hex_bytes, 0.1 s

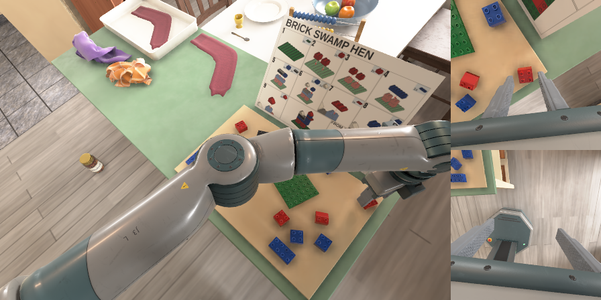R 152 404 -212, 0 100 0, 57 0 -82, 128. L 285 654 201, -1 100 0, 95 1 32, 50. Camera 1532, -13 86 49, 99 15 0

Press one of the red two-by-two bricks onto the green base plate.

8008008008008008000007FE8018408008008009C4
